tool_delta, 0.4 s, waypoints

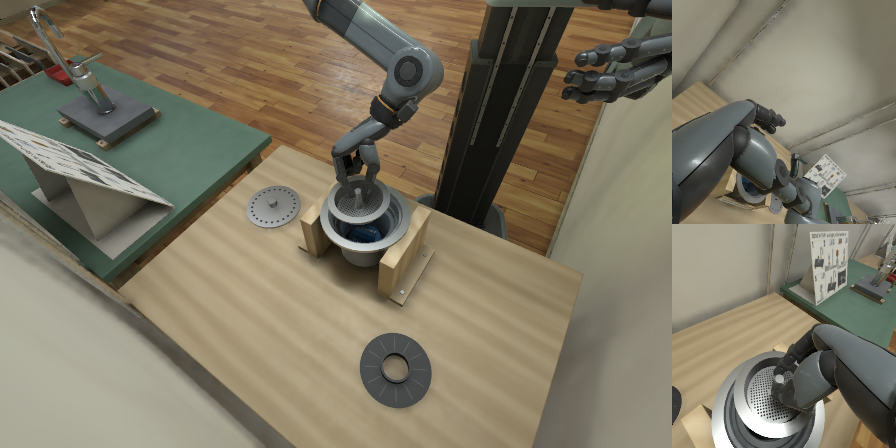R 5 467 435, 3 91 -41, -97 12 20, 4, tips 16 30 123, 24 55 125, 6 45 64, -14 43 56. L 280 193 411, -92 8 38, 35 -26 90, 96, tips 17 13 122, 29 -106 124, 6 -107 125, -18 -107 121. Camera 1434, -6 80 60, 100 7 0

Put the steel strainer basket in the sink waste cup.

R492490507501500498496t503511497i499489496m500500499r500499500 L500500500
